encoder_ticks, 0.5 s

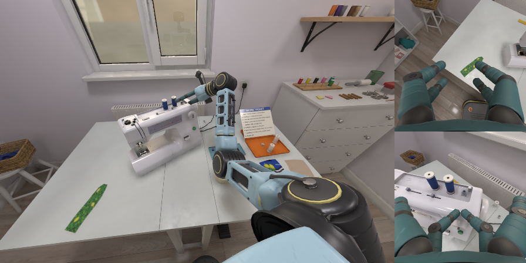R joints 48 10 25 88 26 -92 54, 659 -369 1069, 80 27 -53, 32 -95 0, 112, tips 19 -92 115, 19 92 115, -19 8 131, -19 -8 131. L joints 115 81 -95 134 -107 80 -31, 473 291 1079, 64 5 -77, 9 -100 0, 51, tips 19 34 131, 19 -33 131, -19 -33 131, -19 33 131. Torso joints 664. Base. Head -34 40. Camera 123 -48 1373, 63 -43 -65, -57 -82 0
2598,2158,2338,3055,2348,1000,2667,112,19,-92,115,19,92,115,-19,8,131,-19,-8,131,3357,2972,971,3571,829,2961,1690,51,19,34,131,19,-33,131,-19,-33,131,-19,33,131,664,0,0,2048,1656,2505

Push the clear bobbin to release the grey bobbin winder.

2702,2161,2296,2806,2326,1162,2624,112,19,-92,115,19,91,115,-19,9,131,-19,-8,131,3358,2973,971,3571,829,2961,1690,51,19,34,131,19,-34,131,-19,-34,131,-19,33,131,664,0,0,2048,1656,2505
